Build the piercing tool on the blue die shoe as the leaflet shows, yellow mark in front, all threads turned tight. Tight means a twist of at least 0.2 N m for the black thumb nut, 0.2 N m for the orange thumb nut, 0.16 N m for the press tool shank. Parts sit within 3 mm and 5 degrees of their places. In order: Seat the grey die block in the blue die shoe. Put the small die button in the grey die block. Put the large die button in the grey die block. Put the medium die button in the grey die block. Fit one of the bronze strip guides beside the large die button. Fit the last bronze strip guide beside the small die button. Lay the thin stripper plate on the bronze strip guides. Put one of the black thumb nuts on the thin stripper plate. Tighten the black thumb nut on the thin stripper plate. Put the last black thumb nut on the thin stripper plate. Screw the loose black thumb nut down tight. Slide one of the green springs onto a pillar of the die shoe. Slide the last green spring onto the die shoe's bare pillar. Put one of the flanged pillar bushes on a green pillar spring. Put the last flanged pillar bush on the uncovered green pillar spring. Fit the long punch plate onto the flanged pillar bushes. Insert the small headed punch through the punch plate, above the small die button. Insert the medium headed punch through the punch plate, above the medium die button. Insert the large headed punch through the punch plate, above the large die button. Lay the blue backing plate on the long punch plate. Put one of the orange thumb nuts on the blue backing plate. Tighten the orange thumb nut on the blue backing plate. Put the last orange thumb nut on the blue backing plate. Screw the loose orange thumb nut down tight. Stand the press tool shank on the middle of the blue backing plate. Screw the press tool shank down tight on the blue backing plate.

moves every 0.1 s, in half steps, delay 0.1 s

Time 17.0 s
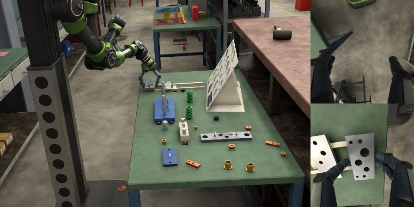C524 R479693762500600500400500505060t500461646i512538647m488538647e427625684 L418665821499600505405498532126t500575645i512426647m488426647e406646740

Rt500505500i500495500m500495500
Rt500505500i500500499m500501500
Rt500509498i500493499m500493499
Rt500519495i500485497m500484497
Rt500527491i500477495m500477495
hold
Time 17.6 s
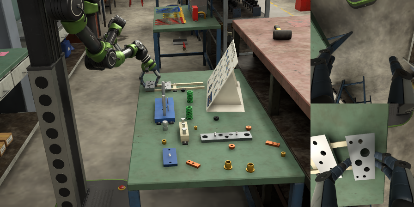C524 R479693762500600500400500505051t500467645i512535646m488535647e427625684 L418665821499600505405498532126t500575645i512426647m488426647e406646740

Rt500527491i500477494m500477494
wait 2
R498494498
R498488498
R498480498
R498468494
R499452478500498498500
R501436454500496498500
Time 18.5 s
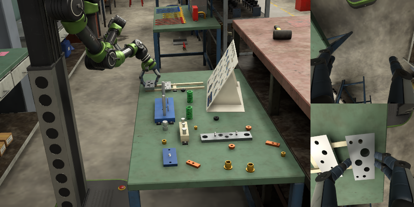C524 R479691762500600500400500505050t500467645i512534646m488534647e427626683 L418665821499600505405498532126t500575645i512426647m488426647e406646740

R504428426500494500500
R506426404500492500500
R507428390500492500500
R507428386500492500500
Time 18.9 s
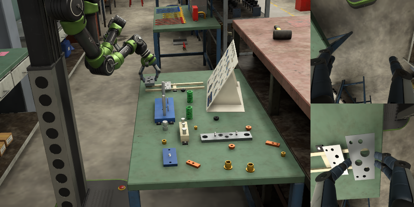C524 R480681751500600500400500502050t500467645i512534646m488534647e425633674 L418665821499600505405498532126t500575645i512426647m488426647e406646740

R509430384500492500500
R509432384498492500500
R511434386498494500500
R515434386498494500500
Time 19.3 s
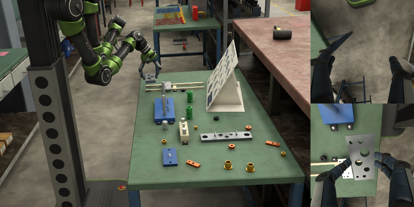C524 R481670732500600500400500497050t500467645i512534646m488534647e421639660 L418665821499600505405498532126t500575645i512426647m488426647e406646740

R521436385
R527438383
R537446385500500502500
R545456385500504502500
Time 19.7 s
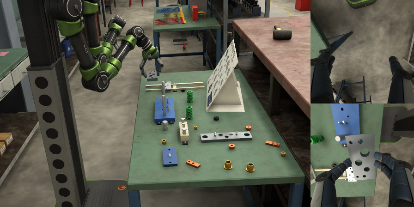C524 R484661715500600500400500494050t500467645i512534646m488534647e420642651 L418665821499600505405498532126t500575645i512426647m488426647e406646740

R553474385500506500500 L498498498
R555494387498508500500
R553526395498508500500
R550554407500508500500
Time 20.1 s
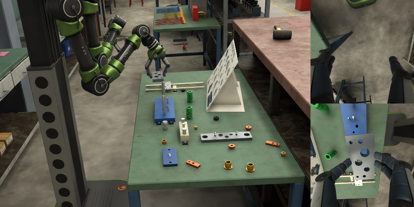C524 R494655693499600500400499497050t500467645i512534646m488534647e420643644 L418665821499600505405498532126t500575645i512426647m488426647e406646740

R536580429500506500500
R523590451500504498500
R509584472
R502566488500502498500
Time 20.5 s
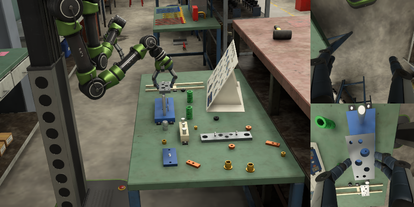C524 R501665681498600500400498501050t500467645i512534646m488534647e417645638 L418665821499600505405498532126t500575645i512426647m488426647e406646740

R500538496
hold
hold
hold
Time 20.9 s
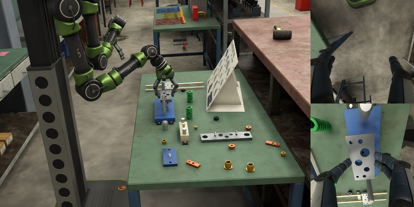C524 R502677679499600500400499502050t500467645i512534646m488534647e414645636 L418665821499600505405498532126t500575645i512426647m488426647e406646740

hold
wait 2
R490498500
R484502500
R482504500
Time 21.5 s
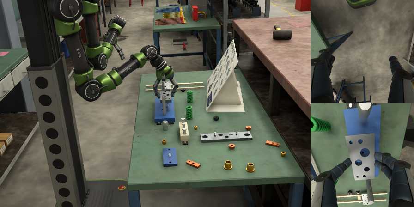C524 R502677679499600500400499502050t500467645i512534646m488534647e413645636 L418665821499600505405498532126t500575645i512426647m488426647e406646740

R482502500
R488500500
R492498500
hold
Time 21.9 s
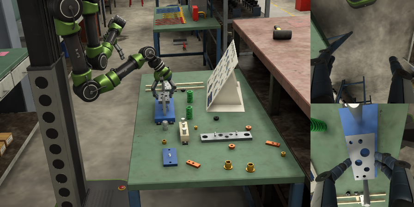C524 R499678679499600500400499502050t500467645i512534646m488534647e411646635 L418665821499600505405498532126t500575645i512426647m488426647e406646740

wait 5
R498496498502498500500
R498500498
R498504500
R498506500
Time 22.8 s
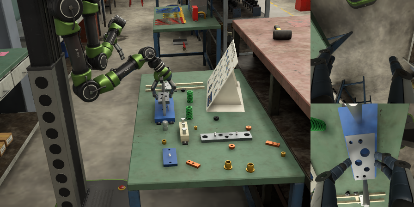C524 R499679679499600501400499501050t500467645i512534646m488534647e411646635 L418665821499600505405498532126t500575645i512426647m488426647e406646740

R498508500
R498508498
R498508498
R498508498
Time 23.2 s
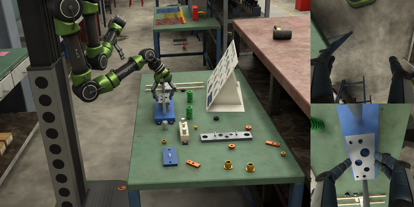C524 R499681679499600501400499501050t500467645i512534646m488534647e411646634 L418665821499600505405498532126t500575645i512426647m488426647e406646740

R498508498
R498508498
R498508498
R498508498
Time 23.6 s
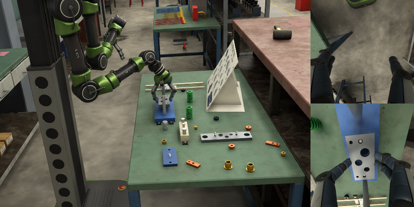C524 R499683679499600501400499501050t500467645i512534646m488534647e410646634 L418665821499600505405498532126t500575645i512426647m488426647e406646740

R498510498
R498510498
R498510498
R498508498
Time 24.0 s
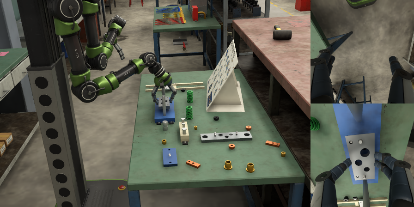C524 R499686679499600501400499501050t500467645i512534646m488534647e410646634 L418665821499600505405498532126t500575645i512426647m488426647e406646740

R498508498
R498508498
R498508498
R498508498
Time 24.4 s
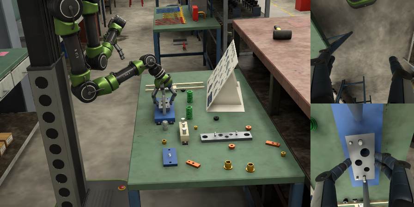C524 R499688679499600501400499501050t500467645i512534646m488534647e409646634 L418665821499600505405498532126t500575645i512426647m488426647e406646740

R498508498
R498504500
hold
hold
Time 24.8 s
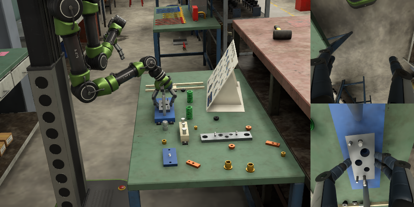C524 R499690679499600501400499501050t500467645i512534646m488534646e409646633 L418665821499600505405498532126t500575645i512426647m488426647e406646740

R498502498t500521494i500481496m500481495
Rt500508498i500493499m500493499
Rt500499500i500501500m500501500
Rt500498500i500502500m500502500
Rt500497500i500503500m500503500
Rt500497500i500504500m500504500
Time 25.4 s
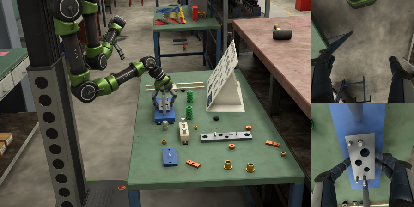C524 R499690679499600501400499501053t500465645i512536646m488536647e409646633 L418665821499600505405498532126t500575645i512426647m488426647e406646740

Rt500494500i500505500m500505500
Ri500503500m500503500
Rm500501500
hold
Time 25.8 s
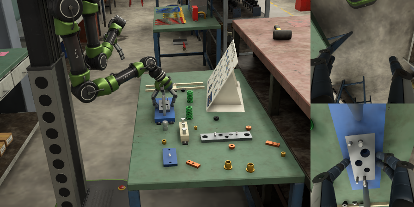C524 R499691679499600501400499501064t500460645i512540646m488541647e409646633 L418665821499600505405498532126t500575645i512426647m488426647e406646740

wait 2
R498478498
R500456498500502502500t500504500i500496500m500496500
R516432494500512500500t500512500i500488500m500488500
R536422483500524500500i500488500m500488500
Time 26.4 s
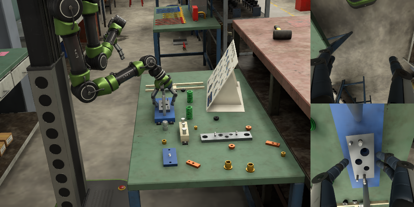C524 R499688679499600501400499501064t500459645i512540646m488540647e410646634 L418665821499600505405498532126t500575645i512426647m488426647e406646740

R559422463500542500500t500512500i500488500m500488500
R575432442500556500500t500502500i500499500m500498500
R580446420498566500500t500510497i500492498m500492498
R578460406498570500500t500504500i500495500m500495500
